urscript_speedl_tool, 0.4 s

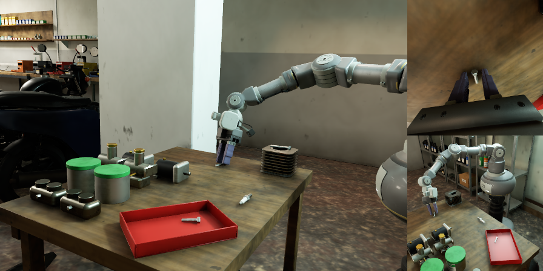R 85 337 1201, -21 93 -30, 52 -15 -84, 31. Camera 356, 1 20 98, 100 -4 0

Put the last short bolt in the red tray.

speedl(in_tool([0.000, 0.000, 0.002, 0.02, 0.00, -0.01]), a=5)
rq_move(255)
